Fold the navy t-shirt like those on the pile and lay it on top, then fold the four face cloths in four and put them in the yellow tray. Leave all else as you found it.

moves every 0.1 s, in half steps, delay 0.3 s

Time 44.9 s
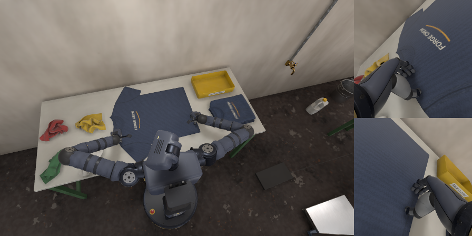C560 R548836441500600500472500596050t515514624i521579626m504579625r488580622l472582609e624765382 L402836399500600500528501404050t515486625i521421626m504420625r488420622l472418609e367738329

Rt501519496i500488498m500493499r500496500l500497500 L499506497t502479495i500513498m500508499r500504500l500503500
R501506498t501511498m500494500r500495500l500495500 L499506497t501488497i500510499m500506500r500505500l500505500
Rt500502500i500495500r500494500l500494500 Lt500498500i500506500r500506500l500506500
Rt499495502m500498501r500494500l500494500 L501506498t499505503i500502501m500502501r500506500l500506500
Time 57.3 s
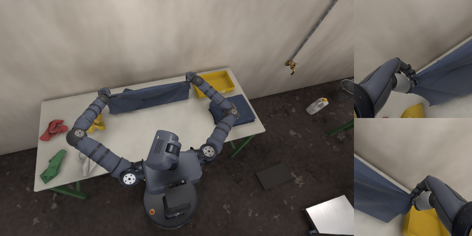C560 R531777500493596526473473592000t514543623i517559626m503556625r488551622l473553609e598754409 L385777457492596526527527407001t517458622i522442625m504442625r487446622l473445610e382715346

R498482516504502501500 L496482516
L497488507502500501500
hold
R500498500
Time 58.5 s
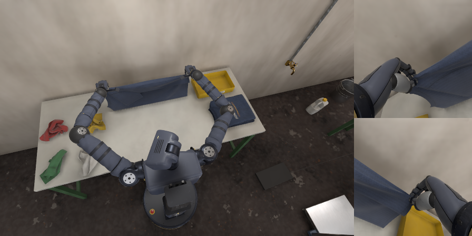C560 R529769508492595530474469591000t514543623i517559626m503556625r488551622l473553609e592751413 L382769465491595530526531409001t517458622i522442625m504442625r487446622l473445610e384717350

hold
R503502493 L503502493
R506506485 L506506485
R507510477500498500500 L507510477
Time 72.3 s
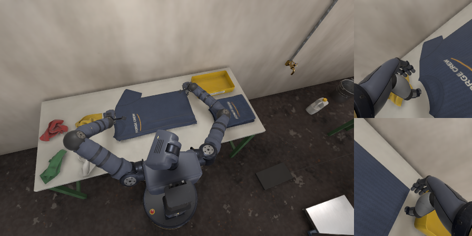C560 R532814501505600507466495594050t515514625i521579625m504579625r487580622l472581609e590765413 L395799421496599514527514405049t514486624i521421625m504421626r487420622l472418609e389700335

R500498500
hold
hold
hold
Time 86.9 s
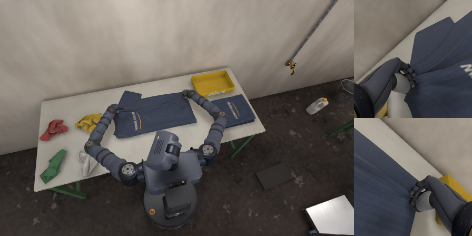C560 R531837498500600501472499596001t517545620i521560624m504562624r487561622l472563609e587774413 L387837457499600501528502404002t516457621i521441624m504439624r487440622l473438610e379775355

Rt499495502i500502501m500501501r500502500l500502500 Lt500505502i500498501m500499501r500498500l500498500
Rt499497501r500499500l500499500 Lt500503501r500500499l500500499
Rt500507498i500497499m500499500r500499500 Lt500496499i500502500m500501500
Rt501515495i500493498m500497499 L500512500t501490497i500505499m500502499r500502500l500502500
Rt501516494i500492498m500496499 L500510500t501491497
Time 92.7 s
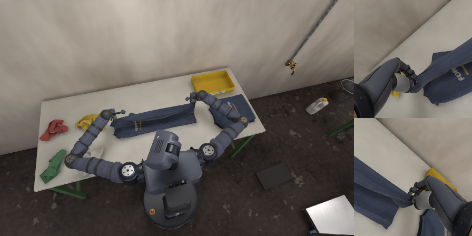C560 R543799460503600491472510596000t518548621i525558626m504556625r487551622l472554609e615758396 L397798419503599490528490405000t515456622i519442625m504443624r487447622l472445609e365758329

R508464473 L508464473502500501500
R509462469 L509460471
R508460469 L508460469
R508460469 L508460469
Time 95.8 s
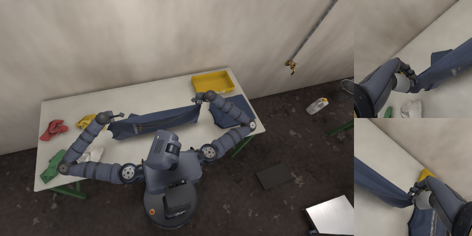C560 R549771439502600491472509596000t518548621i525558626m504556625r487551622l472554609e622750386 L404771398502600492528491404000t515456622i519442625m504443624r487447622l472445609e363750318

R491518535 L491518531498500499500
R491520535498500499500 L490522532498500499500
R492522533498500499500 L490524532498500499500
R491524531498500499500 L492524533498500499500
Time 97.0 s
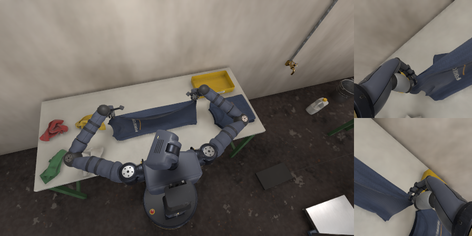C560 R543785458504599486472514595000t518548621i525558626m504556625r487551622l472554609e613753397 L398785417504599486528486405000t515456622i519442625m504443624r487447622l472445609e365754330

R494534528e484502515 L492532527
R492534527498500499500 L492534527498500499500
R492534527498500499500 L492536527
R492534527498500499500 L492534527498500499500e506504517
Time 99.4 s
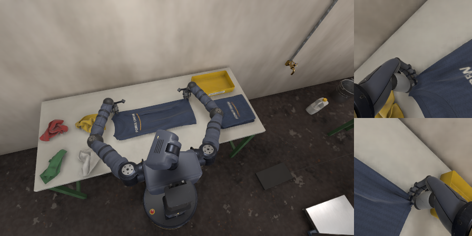C560 R533830495507596473473528592000t518548621i525558626m504556625r487551622l472554609e579770417 L388830453508596473526472408000t517456622i524442625m504443624r487447622l472445609e383770363

R499504508
R499500502
hold
hold
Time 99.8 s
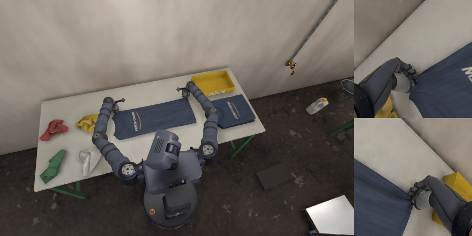C560 R532834498508596472473529592000t518548621i525558626m504556625r487551622l472554609e571771419 L386834457508596472526471408000t517456622i524442625m504443624r487448622l472445609e388772368

hold
R499498502 L499498502t502473486
R500496504t500516492i495485494m500495498r500502500l500502500 L499496504t501481491i496513495m501506498r500498500l500498500
R499494504t498497500i496496498m500502500r500508500l500506500 L499496504t499500499i497503498m500499500r500492500l500493500
R499494504t498488503i497500500m500503501r500508500l500507500 L499496504t498510502i498498500m500497500l501494500
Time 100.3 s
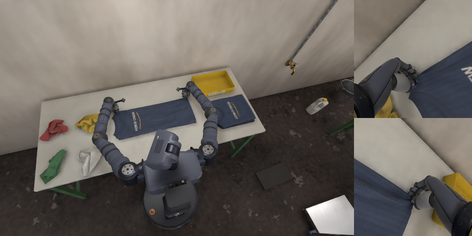C560 R532834499508596473473529592000t518548621i525558626m504556625r487551622l472554609e571771419 L386834457508596472526471408000t517456622i524442625m504443624r487448622l472445609e389772368

R500496504t498477503i499509499m500512501r500515500l500511500 L499494504t499519502i499490500m500489500r501491499l500489500
R500496504t499484503i499504500m500505501r500504500l500505500 L499494504t499514503i499494501m500495501r500496500l500496500
R499494504t500486501i500510500m500510500r500510500l500509500 L499496504t500514501i499489501m500490501r500490500l500489500
Rt500491500i500508500m500508500r500508500l500510500 L500496504t500508500i500492500m500493500r500489501l500491500
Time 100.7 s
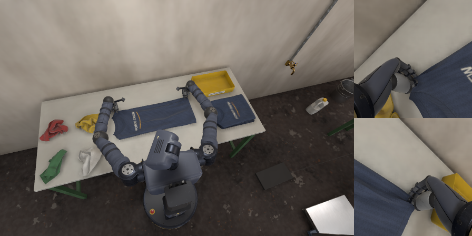C560 R531833500508596473473529592003t516541623i521558626m504558625r487558621l472560609e570771419 L386833458508596473526471408005t515461623i522442625m504441625r487441622l473439609e389771369

R499498502t500494500 Lr500491500
Rr500504500 L500498500
Rt500499500
hold
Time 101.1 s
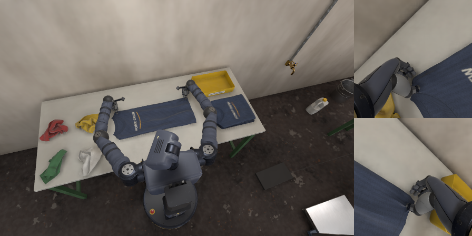C560 R531832500508596473473529592032t515523625i521570625m504570625r487570622l472572609e569770420 L386832459508596473526471408033t515477625i521429626m504429625r487429622l472427609e390771370

R500496500t500499500i500502500m500501500r500502500l500502500 L500496500t500502500i500499500m500498500r500498500l500498500
R501484498502500501500 L501484498502500501500
R501468498506500502500t500497500i500503500m500503500r500503500l500503500e527482497 L501468498506498502500t500504500i500497500m500496500r500496500l500496500e482480487
R500454496509500504500t500496500i500504500m500504500r500504500l500504500e538478495 L501452496509500504500t500504500i500496500l500496500
R500446494513498505500i500502500m500503500r500502500l500503500e545478494 L502444494512502502500t500504500i500496500m500497500r500497500l500496500
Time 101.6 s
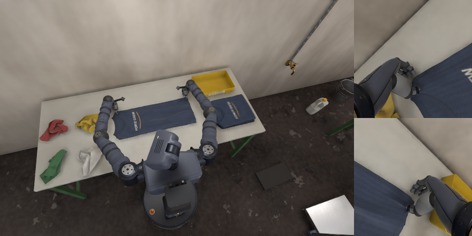C560 R531832500508596473473529592036t515521625i521572625m504573626r487573622l472575609e568770420 L386832459508596472526471408036t515479624i521427625m504427625r487427621l472425609e390771370

R499446491511490506500t500496500i500503500m500503500r500503500l500503500 L504446495512510502500t500503500i500497500m500498500r500497500
R495450490509480505500i500503500m500502500r500503500l500503500 L505452498511520500500t500503500i500497500m500497500r500497500l500497500
R493456485509474505500t500497500i500503500m500503500r500503500 L511456500511526500500
R490458477509474505500t500497500i500503500m500503500r500503500l500503500 L515458499511526500500t500503500i500497500m500497500r500497500l500497500
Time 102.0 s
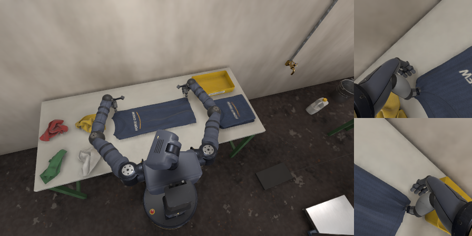C560 R531823500506598479472522594044t515518625i521576625m504576626r487577622l472579609e576766419 L386823458506598479527478406045t515483624i521423625m504423625r487423621l472421609e385766366

R487460472508474507500 L522460500511526500500
R485464466508474507500t501497500i500503500m500503500r500503500l500503500 L523464500511526500500t500503500i500497500m500497500r500497500l500497500
R483472459509474505500 L529472502511526500500
R480476456509474505500t500497500i500503500m500503500r500503500l501503500 L531476503509526499500t500503500i500498500m500497500r500497500l501498500
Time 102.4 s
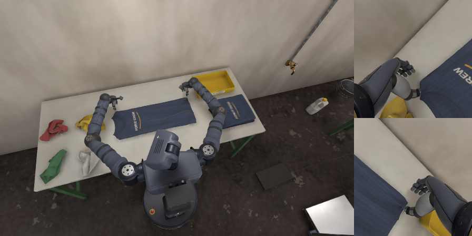C560 R529813497505599487456514588050t514514625i521579625m504580626r487580622l472582609e584764416 L388813458502599486510486401051t515486624i521420625m504420625r487420621l472418609e381764361

R480484456507476505500 L532484501509524499500r500498500
R480490458507480505500t500498500i500502500r500502500 L531488503509520499500i500498500l500499500
R483494466505484504500 L525494503506516500500l500499500
R488496474503488503500 L518498503504512500500
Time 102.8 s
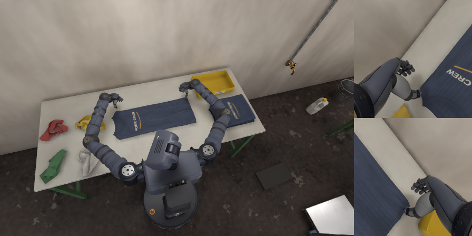C560 R526806489503600495438505578056t515511625i521582625m504583626r487583622l472586609e592763413 L394806459500600494490494401056t514489624i521417625m504417625r487417621l472414609e380763360

R492500486 L510500502503506499500
hold
R500500500
hold
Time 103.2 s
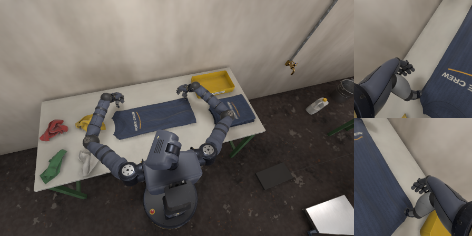C560 R522804481500600500429500570059t515510625i521584625m504584626r487585622l473587609e596764410 L400804460500600499477499403059t514490624i521416625m504416625r487416621l472413609e379764359

B500500499
B500500489
B500500472
R504500500 L504498501 B500500455
L508498501 B500500444
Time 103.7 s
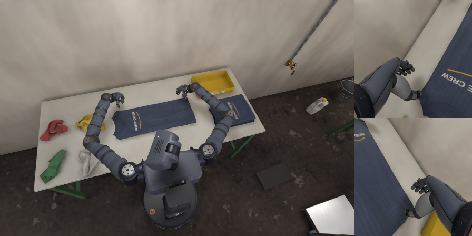C560 R522804481500600500428500570059t515510625i521584625m504584626r487585622l473587609e597764410 L400804460500600500476500403059t514490624i521416625m504416625r487416621l472413609e380765359

R506500500 L508498501 B500500441
R503500499 B500500446
B500500459
L494500500 B500500478
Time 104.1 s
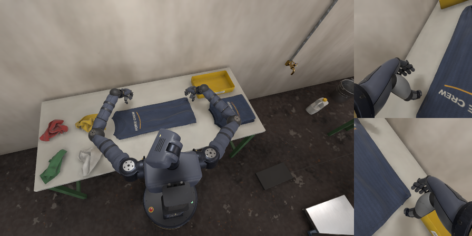C560 R543804477500600500437500578059t515510625i521584625m504584626r487585622l473587609e608764398 L419804472500600500465500406059t514490624i521416625m504416625r487416621l472413609e387765374

R494498500 L494500500
R493498502 L493500497
hold
R500500500 L500500500
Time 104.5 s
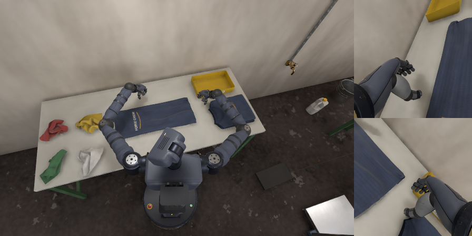C560 R564804471499600500448500585059t515510625i521584625m504584626r487585622l473587609e619764384 L442804481500600499453499412059t514490624i521416625m504416625r487416621l472413609e396764389

hold
hold
hold
hold
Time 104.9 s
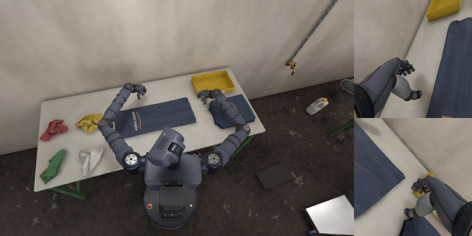C560 R563804471500600500447500585059t515510625i521584625m504584626r487585622l473587609e619764384 L440804481500600500454500411059t514490624i521416625m504416625r487416621l472413609e396765388

R486500491500494500500 L501500496500504500500
R470500482500488500500 L507500494500506500500
R453500471500482500500 L507500492500510500500
R439500464500478500500 L508502490500514500500
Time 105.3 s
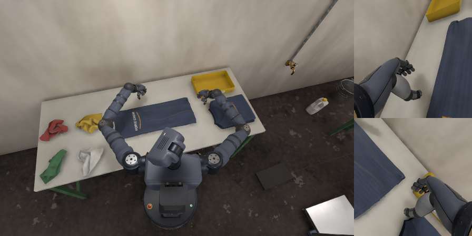C560 R563804471500600500447500585059t515510625i521584625m504584626r487585622l473587609e619764384 L440804481500600500454500411059t514490624i521416625m504416625r487416621l472413609e396765388

R430502459500474500500 L511504487500516500500
R425504455500470500500 L514504486500518500500
R425506455500468500500 L515506489500520500500
R426508457500468500500e481504516 L515506489500518500500
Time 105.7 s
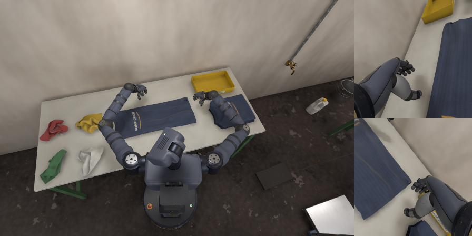C560 R553805466500600500437500578059t515510625i521584625m504584626r487585622l473587609e618765385 L442804479500600500447500415059t514490624i521416625m504416625r487416621l472413609e395765388

R428510460500468500500e478502519 L514508490500518500500
R428508460499470502500 L512510490500518500500
R430512459499470502500 L514512490500518500500
R431512461500468500500 L514514490500518500500
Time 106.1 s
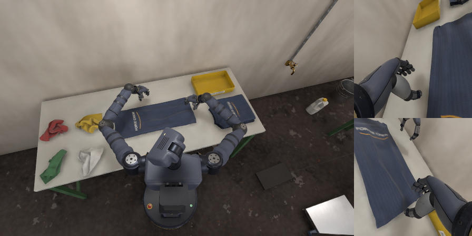C560 R537806456500600500421500561059t515510625i521584625m504584626r487585622l473587609e614767388 L445806477500600500436500423059t514490624i521416625m504416625r487416621l472413609e396766388

R432514464500468500500 L515514493500518500500
R434514464500470500500 L515514493501518498500
R436516465500470500500 L515516493501520498500
R438518466500470500500 L514518492500520500500
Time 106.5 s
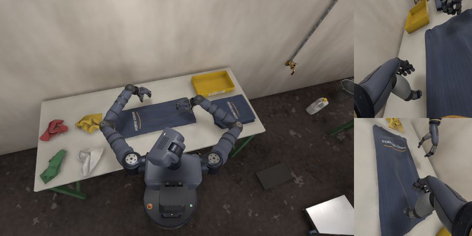C560 R522808447500600500408500540059t515510625i521584625m504584626r487585622l473587609e608769393 L448808474499600500426500433059t514490624i521416625m504416625r487416621l472413609e397768388

R439520468500468500500 L515518495500518500500
R439518468499468502500e454508521 L517520496500518500500
R440520471499470502500 L515522495500518500500
R440522471500470500500 L514522497500518500500
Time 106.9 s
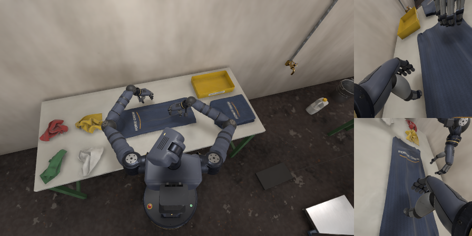C560 R507812439500600500402500518059t515510625i521584625m504584626r487585622l473587609e599772397 L451812473500600500417500445059t514490624i521416625m504416625r487416621l472413609e399771390

R442524472500470500500 L516522497500518500500
R444524472500472500500 L516524497500518500500
R445534475500478500500 L515534499500514500500
R447542476500486500500 L515544499500510500500
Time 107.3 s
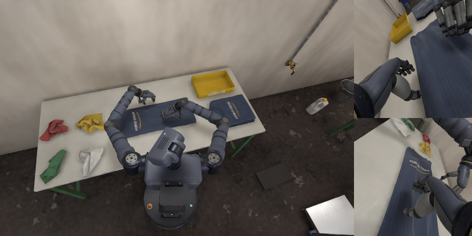C560 R494817433500600500400500494059t515510625i521584625m504584626r487585622l473587609e588775402 L455817472500600500410500457059t514490624i521416625m504416625r487416621l472413609e403773391

R455550479500492500500 L515550499500510500500
R461550483502492501500 L513548501500508500500
R471540487 L511540500500506500500
R479528492500496500500 L508528501500504500500e511504504
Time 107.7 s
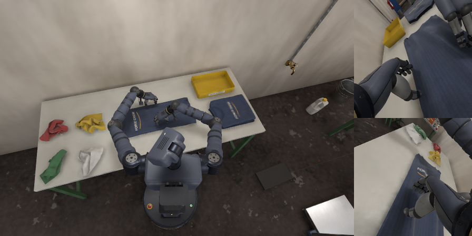C560 R482824427500600500403500477059t515510625i521584625m504584626r487585622l473587609e576780404 L458824472500600500406500467059t514490624i521416625m504416625r487416621l472413609e407777393

R489514496 L504516500
hold
R501500498
hold
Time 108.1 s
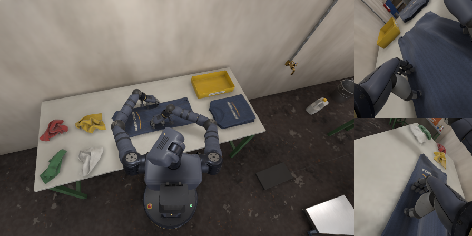C560 R475833424500600500404500472059t515510625i521584625m504584626r487585622l473587609e570784403 L461833472501600500404500472059t514490624i521416625m504416625r487416621l472413609e411780394

hold
R500502500 L500502500
R500506500 L500504500
R500506500 L501504498
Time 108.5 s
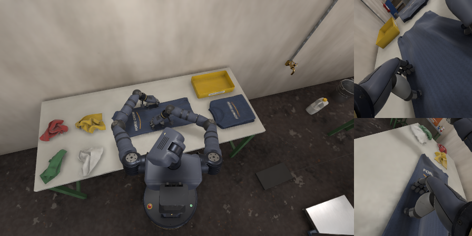C560 R475834424500600500404500472059t515510625i521584625m504584626r487585622l473587609e569785403 L461834472500600500404500472059t514490624i521416625m504416625r487416621l472413609e411780394

R500506500 L501504498
R500508500 L500504500
R500508500
R500508500 L500504500
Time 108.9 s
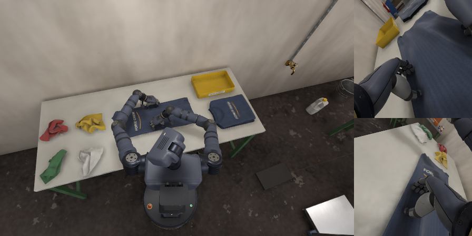C560 R475835424500600500404500472059t515510625i521584625m504584626r487585622l473587609e569785403 L461834472501600500404501472059t514490624i521416625m504416625r487416621l472413609e411780394

R500510500 L500504500
R500510500500500500500m500501500 L500504500
L500506500
R502508501t500500499
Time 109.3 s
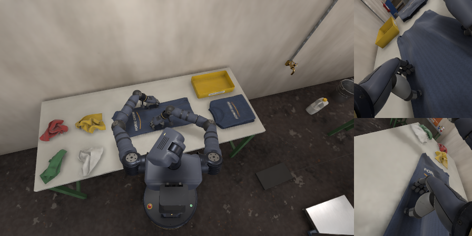C560 R474836424500600500404500472059t515510625i521584625m504583625r487585622l473587609e569786403 L461835472501600500404500472059t514490624i521416625m504416625r487416621l472413609e411780394

Rm500502500
L500506500t501500500
R502510501t500503500i500497500m500499500r500497500l500497500 Lt501497500i500503500m500503500r500502500l500503500
Rt500509500i500496500m500498500r500493500l500494500 Lt501491500i500504500m500502500r500506500l500506500
Rt501517499i500491500m500496500l500494500 L499506502t501482498i500509499m500504499
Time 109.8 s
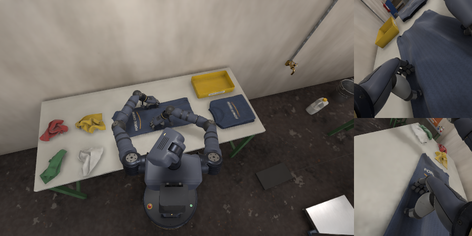C560 R474836424499600500404499472060t515509624i521584625m504583625r487585622l473587609e569786403 L461836472501600500404501472059t514490624i521416625m504416625r487416621l472413609e412781394

Rt501521498i500489500m500494500 L499508502t502477497i500511499m500506499r500505500l500504500
Rt501514498r500496500l500496500 Lt501485498m500506500r500504500l500504500
R502510501t500506499m500495500r500494500l500494500 Lt500495499m500505500r500506500l500506500
Rt500500501i500495499m500496500r500494500l500494500 Lt499501500m500504500r500506500l500506500
